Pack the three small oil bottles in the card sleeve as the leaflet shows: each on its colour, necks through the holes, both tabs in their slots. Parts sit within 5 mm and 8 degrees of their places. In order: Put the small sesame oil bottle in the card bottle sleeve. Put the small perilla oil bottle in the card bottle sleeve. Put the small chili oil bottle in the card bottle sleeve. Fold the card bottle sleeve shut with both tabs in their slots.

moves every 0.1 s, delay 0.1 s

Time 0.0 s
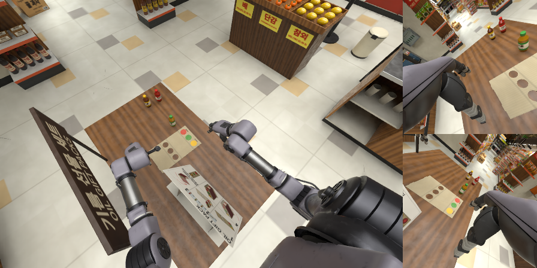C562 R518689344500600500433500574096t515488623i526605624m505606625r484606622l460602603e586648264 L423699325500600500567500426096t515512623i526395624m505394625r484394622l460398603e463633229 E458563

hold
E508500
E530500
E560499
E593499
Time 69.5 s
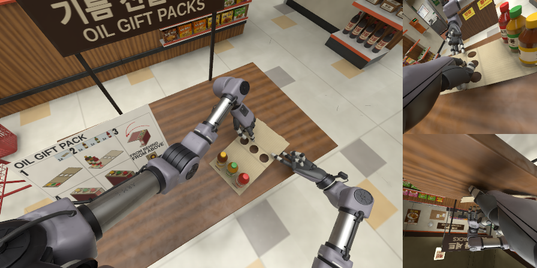C562 R593647316471450582441576526000t557603574i530643597m505541564r480645598l473536554e572639204 L540662342500600500417500555000t543415593i527381617m505456592r489452600l470444597e483615289 E530562

Lt494505501i499506503l501508472
Lm500500493r500499494
L499500499t499502500m500499495l500500496
L490502497499499499500r500500499
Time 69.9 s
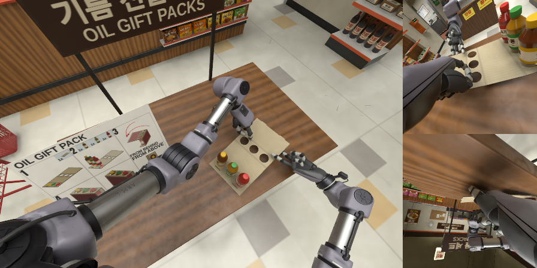C562 R593647316471450582441576526000t557603574i530643597m505541564r480645598l473536554e572639204 L540662342500600500417500555000t533421594i526390621m505461566r489463559l473464558e483615289 E530562

L479505494498497498500
L468508491497496498500
L462508488495495497500
L458509486495495497500
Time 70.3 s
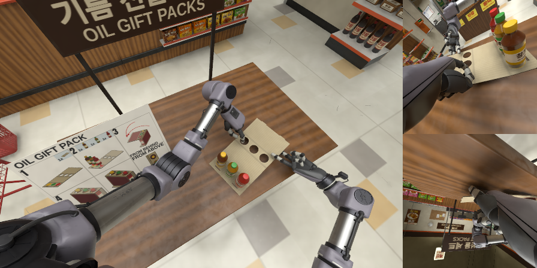C562 R593647316471450582441576526000t557603574i530643598m505541564r480645598l473536554e572639204 L530664339503600497414504551000t533422594i526390621m505460564r489463559l473464555e477624285 E530562

L455511485495495497500
L459512484496496497500
L464512484497497498500
L474512484
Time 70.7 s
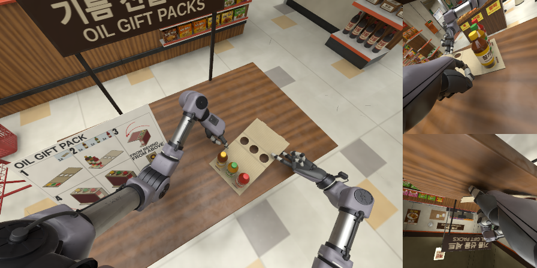C562 R593647316471450582441577526000t557603574i530643598m505541564r480645598l473536554e572639204 L512669332508599492411511544000t533422594i526390621m505460564r489463559l473464555e459638278 E530562

L482513484
L490513487
R499499500501500499500 L496514492
R496496498505499494500 L496518497
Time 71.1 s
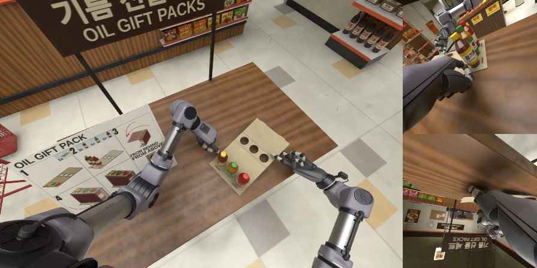C562 R593647316471450581441577526000t557603574i530643598m505541564r480645598l473536554e572639204 L505674325509599491411512544000t533422594i526390621m505460564r489463559l473464555e450644272 E530562

R493493495510498490500 L495521501
R492492493513497488500 L495517501
R492493491513497487500 L498513498i499505502
R492493490512498487500 Li499508504
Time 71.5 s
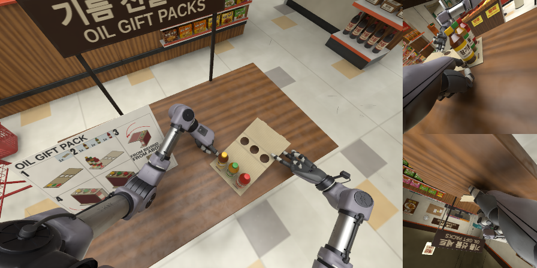C562 R590644314460444572452580536000t557603574i530643597m505541564r480645598l473536554e572640202 L504679326512599489411515544000t533422594i528380617m505460564r489463559l473464555e447644271 E530562

R491494490512498487500 Li499509504
R491495490512498487500 Li499511505
R491495490513498487500r500501498 Li499513506
R491494489513499487500 Li499514506
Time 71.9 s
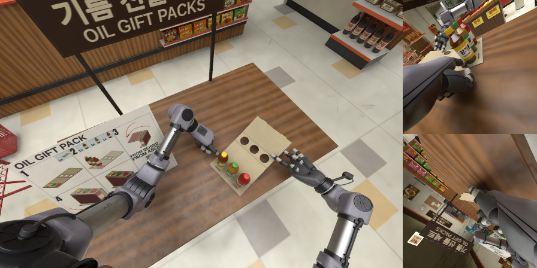C562 R585641309446441560467580550000t557603574i530644596m505541564r480643600l473536554e571642199 L504679326512599489412516544000t533422594i527380616m505460564r489463559l473464555e447644272 E530562

R490493488513499486500r499503497 Li498515507
R489493488513500486500i501499501r499503496 Li498516507
R489494488513500486500i501499501r498503496 Li498517507
R490495488513499486500i501498502r498503495 Li498518507
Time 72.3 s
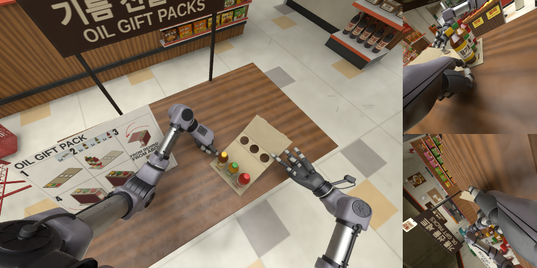C562 R579638304434443548483574565000t557603574i531645595m505541564r480642601l473536554e570643195 L504679326513599489412517544000t533422594i527382617m505460564r489463559l473464555e447644272 E530562

R490496488512499486500i502499501r497505493 Li498519507
R489497488512500486500i502499501r497507491 Li498520507
R489498488513500486500i503500500r496508490 Li498521507
R489500488513500486500i503499501r496508490 Li498522507
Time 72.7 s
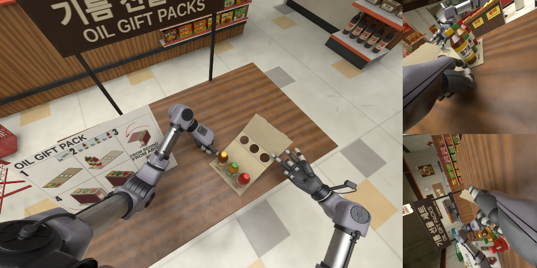C562 R574637299422450538496563577000t557603574i531645595m505541564r481639604l473536554e568645191 L504679326513598488412517544000t533422594i527383618m505460564r489463559l473464555e447644272 E530562

R489500489512500486500i503498502r495508490 Li498522508
R489500489512500486500i504496505r494507491 Li498523508
R489501488513500485500i504495506r494507491 Li498524508
R489501488513500486500i504494507r493507491 Li497526508
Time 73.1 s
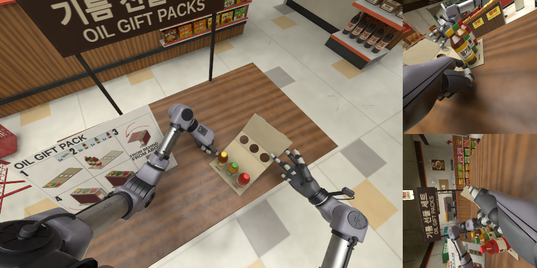C562 R568637294413461529508548588000t557603574i531648591m505541564r481639604l473536554e566646187 L504678326513598488412517544000t533422594i527384619m505460564r489463559l473464555e447644272 E530562

R488501487513500486500i505494507r493507490 Li497527508
R488502488512500486500i505495505r492507490 Li497527508
R488503488512500486500i506496504r492508490 Li497529507
R488503489512500486500i506496504r491508489
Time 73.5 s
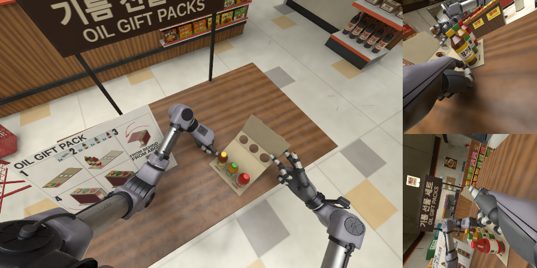C562 R563639289406475522515528595000t557603574i531646592m505541564r481639604l473536554e564647183 L504678326514598488412518544000t533422594i527386620m505460564r489463559l473464555e446644272 E530562

R489504489512501486500i507496505r491507490 Li497529506
R489505490512501486500i507495506r491506491 Li497529506
R490506490512500485500i508495507r490506491 Li497528506
R490507490512500485500i508494507r490506490 Li497529506
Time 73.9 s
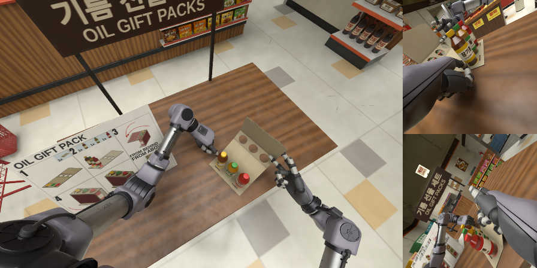C562 R558641285402492520519507598000t557603574i531647591m505541564r480640604l473536554e562648179 L505678325514598488412518544000t533422594i527388620m505460564r489463559l473464555e446644272 E530562

R490508490512500485500i509494507r489507490 Li497530506
R490508491512500486500i509494506r488507489
R491508492512500486500i510495505r488507489 Li497530506
R491509492512500486500i510495505r488507489 Li497531506
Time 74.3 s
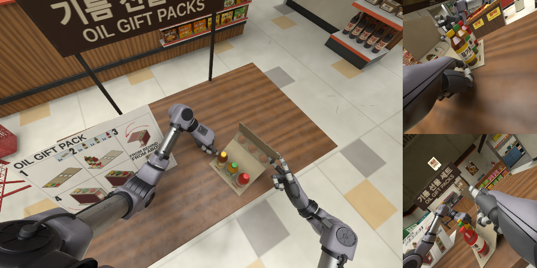C562 R554645281402509520518484597000t557603574i531646593m505541564r480640604l473536554e560649176 L505678325514598488412518544000t533422594i527388621m505460564r489463559l473464555e446644272 E530562

R492509492512500486500i510495505r487507489
R492510492512500486500i511495505r487506490
R493510493512500486500i511495505r486506490 Li497532506
R494510494512500486500i512495505r486505490
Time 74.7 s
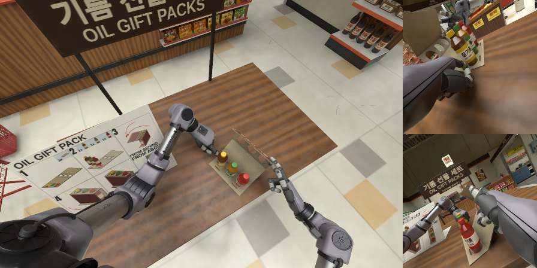C562 R551650278406526523512464592000t557603574i531646593m505541564r480641602l473536554e558649173 L505678325514598488412518544000t533422594i527388621m505460564r489463559l473464555e446644272 E530562

R495510494512500486500i512495505r486505490 Li497533506
R496510495512499486500i512495504r485505491
R497510495512499487500i513495504r485505491
R497510496512500486500i513495504r484504491 Li497534505
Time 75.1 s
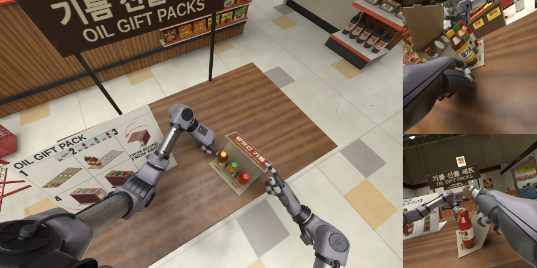C562 R549654277413541528501446584000t557603574i531645593m505541564r480642601l473536554e556649171 L505678325514598488412518544000t533422594i527388621m505460564r489463559l473464555e446644272 E530562

R497509496511500486500i513496504r484504491
R497509496512500486500i514495505r484503492
R497509496512500486500i514495505r483503492
R498509496512500486500i514495505r483502493
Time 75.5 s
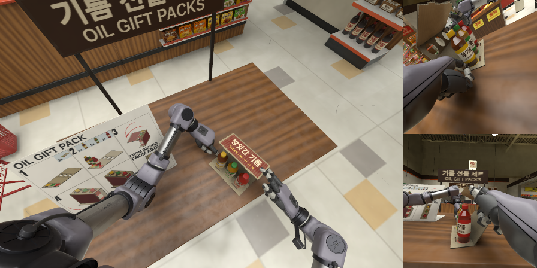C562 R549659276423552536488433573000t557603574i531646593m505541564r480642601l473536554e555650170 L505678325514598488412518544000t533422594i527389621m505460564r489463559l473464555e446644272 E530562

R498508497512500486500i515495505r483502493
R499507497511500486500i515495505r482502493
R499506497511499485500i516495504r482502492 Li497532505
R499506496511499485500i516495504r481502492
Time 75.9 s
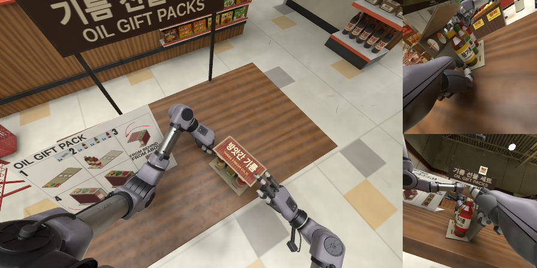C562 R549662275435561545472425560000t557603574i531645593m505541564r480642601l473536554e554650168 L505678325514598488412518544000t533422594i527389621m505460564r489463559l473464555e446644272 E530562

R498506496511499486500i516495504r481502492
R499506496512499486500i516494505r481502492
R500505497512499485500i516494505r481502492 Li497532506
R500504497511499485500i516494505r481502492
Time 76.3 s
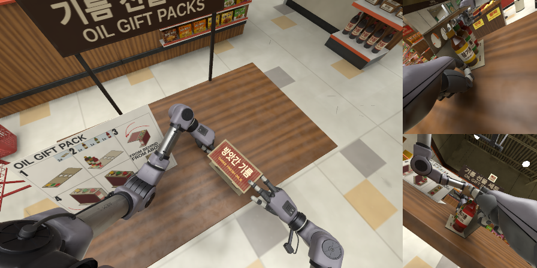C562 R550665275448566555454425547000t557603574i531645593m505541564r480642601l473536554e553650167 L505678325514598488412518544000t533422594i527389621m505460564r489463559l473464555e447644272 E530562

R500504498511498486500i516495505r481502492
R501504498511498486500i516495505r481502492 Li497532506
R502504498511498486500i516495505r481502492
R502503499511497486500i516494505r481502492
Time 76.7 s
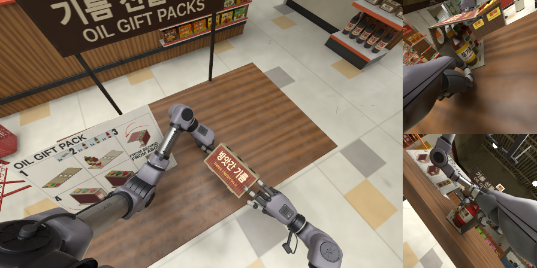C562 R551666275462566565437430534000t557603574i531645593m505541564r480642601l473536554e551650165 L505678325514598488412518544000t533422594i527388621m505460564r489463559l473464555e446644272 E530562

R503502499511497485500i516494505r481502492
R503501499511497485500i516494505r481502492
R503501499510497486500i516495505r481502492
R502500499506498492500i516495505r481502492
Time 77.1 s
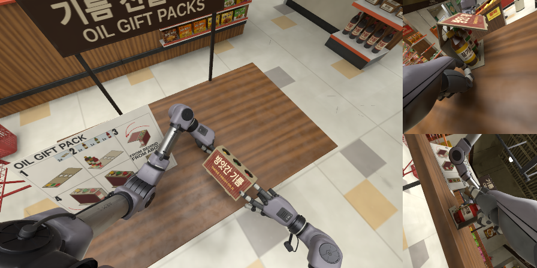C562 R553667275474562574421442520000t557603574i531645593m505541564r480642601l473536554e551650164 L505678325514598488412518544000t533422594i527388621m505460564r489463559l473464555e447644272 E530562

Ri516495505r481502492
Ri516494505r481502492
Ri516494505r481502492
R500500499501499499500i516494505r481503492 Li497533506
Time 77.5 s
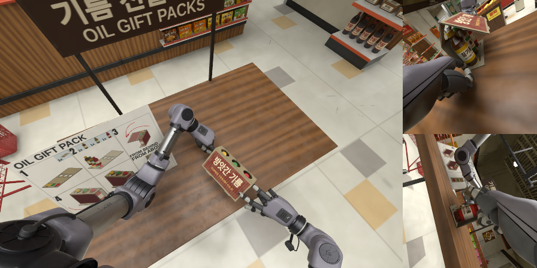C562 R553667275476561576418445518000t557603574i531645593m505541564r480642601l473536554e551650164 L505678325514598488412518544000t533422594i527388621m505460564r489463559l473464555e447644272 E530562

R503500500503499493500i516495505r481503492
R506499501506500487500i516495505r481503492
R507499501508500485500i516494505r481502492
R506500501509500485500i516494506r481502492
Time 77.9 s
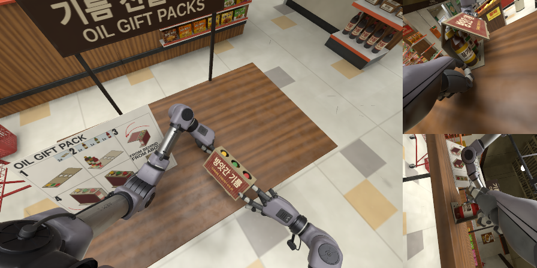C562 R555666276484559579412455515000t557603574i531645593m505541564r480642601l473536554e551650164 L505678325514598488412518544000t533422594i527388621m505460564r489463559l473464555e447644272 E530562

R505500502509501486500i516494505r481502492
R505500502509501487500i516495505r481502492
R505500502509501487500i516494505r481502492
R505499502509501486500i516494505r481502492
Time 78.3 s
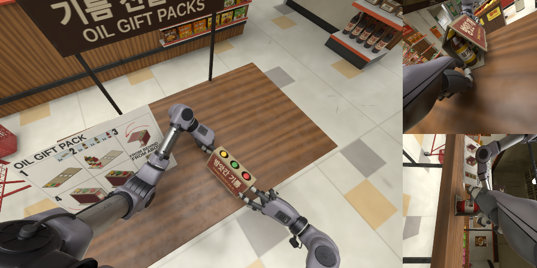C562 R558666278496550587404473511000t557603574i531645593m505541564r480643600l473536554e548650164 L505678325514598488412518544000t533422594i527388621m505460564r489463559l473464555e447644272 E530562

R504499502510501487500i516494505r481502493
R503499502509501488500i516495505r481502493
R502500500506500492500i516495505r481502493
Ri516495505r481502492
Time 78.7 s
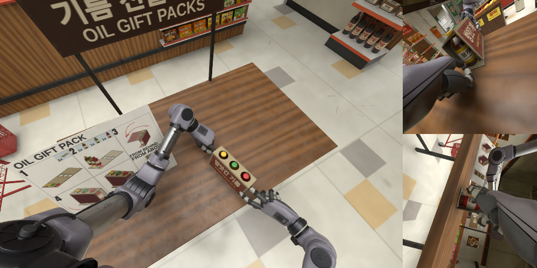C562 R561665279505538592401489510000t557603574i531645593m505541564r480643600l473536554e546650162 L505678325514598488412518544000t533422594i527389621m505460564r489463559l473464555e446644272 E530562

Ri516494505r481502492
Ri516494505r481502492 Li497533505
R499501499i516495505r481502492
R501503501502500497500i516495504r481502492
R502505502503500495500i516495504r481502492
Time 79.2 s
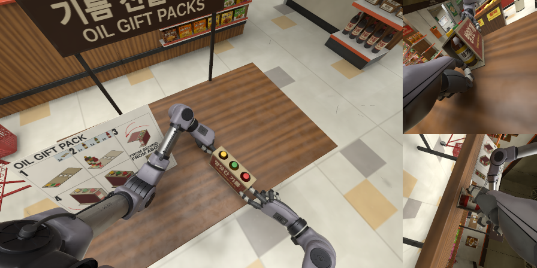C562 R561665279506537593401490510000t557603574i531645594m505541564r480643600l473536554e545650162 L505678325514598488412518544000t533422594i527389621m505460564r489463559l473464555e447644272 E530562

R502504502504499495500i516495504r481501493
R502502501505499495500i516495504r481501493
R502500500504500494500i516495504r481501493
R501500500504500494500i516494505r481501493 Li497532506
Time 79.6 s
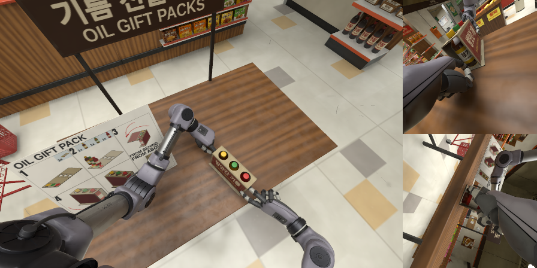C562 R562665281508530595400497509000t557603574i531645593m505541564r480644599l473536554e545650163 L505678325514598488412518544000t533422594i527389621m505460564r489463559l473464555e446644272 E530562

R501499501505500494500i515493506r481501494
R501499501505500494500i515493507r481501494
R501499501504500493500i515492508r481501494
R502499501504500493500i515492509r481501493
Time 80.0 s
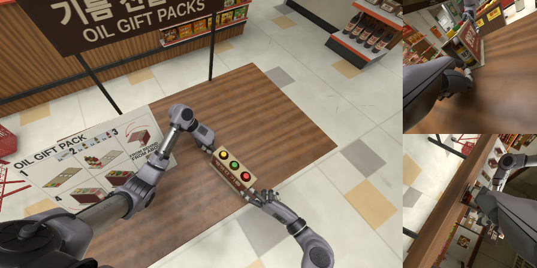C562 R563664281509524597400503509000t557603574i531647591m505541564r480643600l473536554e545650162 L505678325514598488412518544000t533422594i527389621m505460564r489463559l473464555e446644272 E530562

R502499501504501493500i515491509r481502493
R502500501504501493500i515491510r481502492
R501501500503501495500i515490511r481502492
Ri515490511r481502492
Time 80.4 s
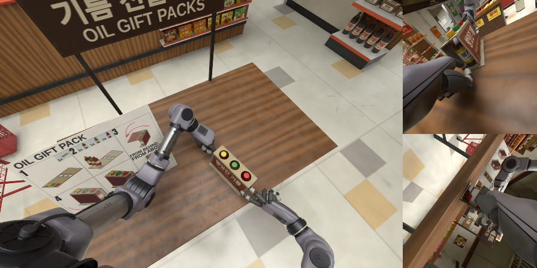C562 R564663282511518598401508509000t557603574i531648589m505541564r480642601l473536554e545650162 L505678325514598488412518544000t533422594i527389621m505460564r489463559l473464555e446644272 E530562

Ri515490511r481502492
Ri515490511r482503492
Ri515490511r482503492
R501501500502500495500i515490511r482503492
R501500501503500494500i515490511r482503492
R502499501504501494500i515490511r482503491
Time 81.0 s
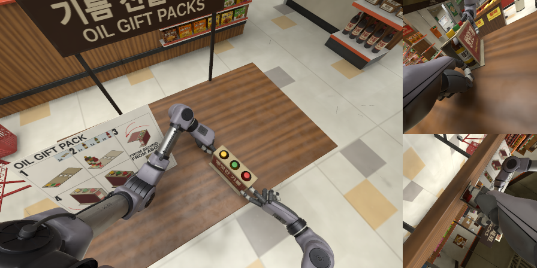C562 R564662282511517598401509509000t557603574i531648589m505541564r480641602l473536554e545650162 L505678325514598488412518544000t533422594i527389621m505460564r489463559l473464555e446644272 E530562

R502499501504501494500i515490511r482503491
R501500501503501495500i515490510r482504491
R500501500i515490510r482504491
R500501500i515490510r482504491 Li497533505
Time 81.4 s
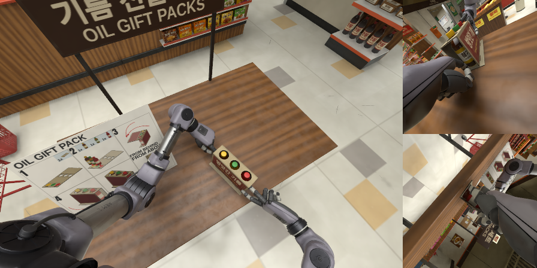C562 R564661282512513599401513510000t557603574i531648589m505541564r480641602l473536554e545650161 L505678325514598488412518544000t533422594i527389621m505460564r489463559l473464555e446644272 E530562

Ri515490510r482504491
R500502500500500498500i515491510r482504491
R499504500496501502500i515491510r482504491
R499506499493501507500i515491510r482504490
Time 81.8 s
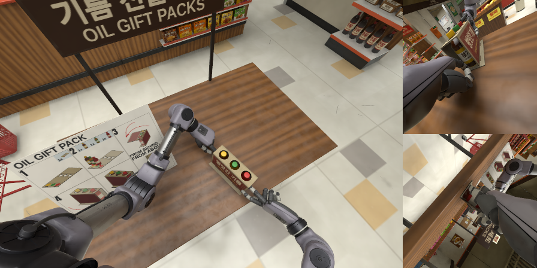C562 R564662282511514598401512510000t557603574i531648589m505541564r480641602l473536554e545650161 L505678325514598488412518544000t533422594i527389621m505460564r489463559l473464555e446644272 E530562

R498507498491500509500i515491509r482504491
R498507498490500510500i515492508r482504490
R498507497491501510500i515494506r482504490 Li497532505
R499507494492501509500i515495505r482504491
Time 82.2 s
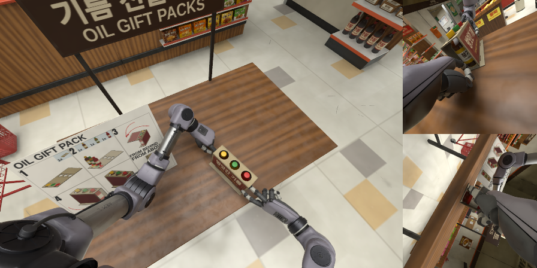C562 R564665282509529595400499509000t557603574i530644594m505541564r480643600l473536554e546650163 L505678325514598488412518544000t533422594i527389621m505460564r489463559l473464555e446644272 E530562

R505504489495500505500i515496503r482503491 L496509499
R512501483i515496503r482502492 L497503499
R517496478i515497502r482502492 L496494501506499507500i497531505
R519491475i500502500r500499500 L494487506508500508500
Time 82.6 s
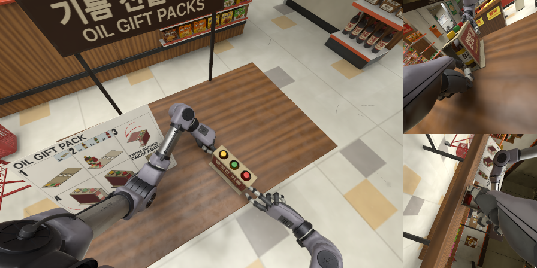C562 R567666276507536593401493510000t557603574i530642597m505541564r480646597l473536554e551648159 L505676325513599489412516544000t533422594i526396623m505460564r489463559l473464555e447644272 E530562

R520485475 L495486516509500508500i498524502
R521481477 L503484525508501505500i501489499
R519481480 L512484533505502503500i502479498
R516484483 L517484538502503501500
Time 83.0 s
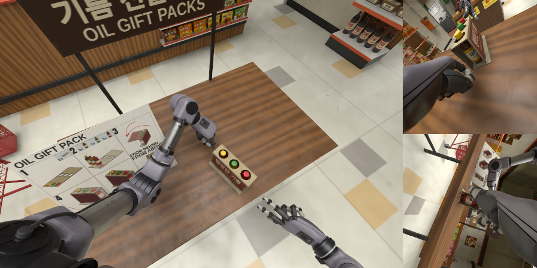C562 R576659266507536593401494510000t557603574i530644597m505541564r480642602l473536554e571635145 L504670334505600499411504546000t533423595i524413626m505460564r489463559l473464555e452642275 E530562

R512487487 L518485537501503500500i501488498
R509491490 L516487534501503500500i501491497
R505496494 L513490527i501492497
L510491521501501500500
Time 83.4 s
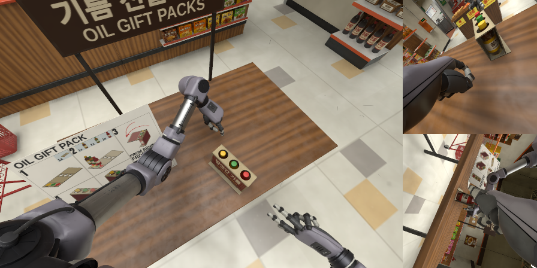C562 R581654260507536593401494510000t557603574i530644597m505541564r480641602l473536554e586619137 L512664349504600500413504550000t533422595i526394623m505460564r489463559l473464555e461629289 E530562

R499501500500500501500 L505495512
hold
L500501500500500500500
L500501499
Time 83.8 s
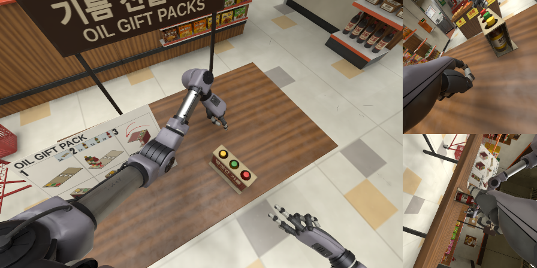C562 R581654260507536593401493510000t557603574i530644597m505541564r480641602l473536554e587617137 L514662354504600500414504550000t533422595i526390621m505460564r489463559l473464555e464623295 E530562

hold
R500500500
hold
hold
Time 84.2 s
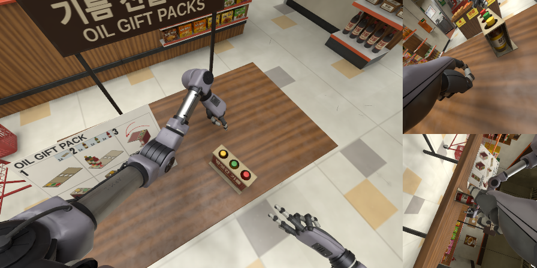C562 R581654260507536593401493510000t557603574i530644597m505541564r480641602l473536554e587617137 L514662354504600500414504550000t533422595i526390621m505460564r489463559l473464555e464623295 E530562

hold
hold
hold
hold
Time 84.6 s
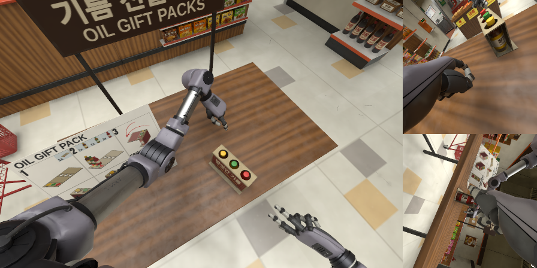C562 R581654260507536593401493510000t557603574i530644597m505541564r480641602l473536554e587617137 L514662354504600500414504550000t533422595i526390621m505460564r489463559l473464555e464623295 E530562

hold
hold
hold
hold
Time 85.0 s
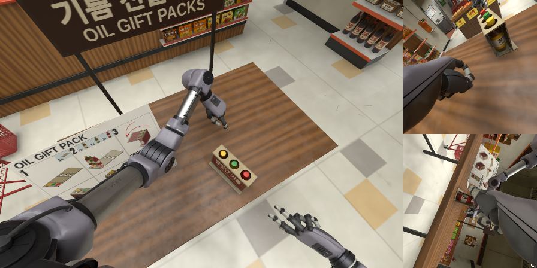C562 R581654260507536593401493510000t557603574i530644597m505541564r480641602l473536554e587617137 L514662353504600500414504550000t533422595i526390621m505460564r489463559l473464555e464623295 E530562

done
